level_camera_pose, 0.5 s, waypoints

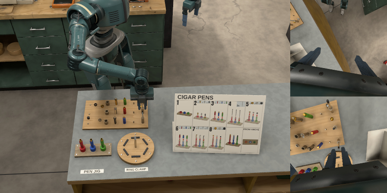R -32 1301 1124, 0 100 0, 100 0 3, 18. L 225 1066 1539, 0 100 0, 58 0 81, 110. Base. Camera 1441, -1 74 68, 100 1 0
R492825531500600500600500503018 L556766635500600500558500581110 B500500500

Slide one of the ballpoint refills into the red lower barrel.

R492834531500600500600500503018
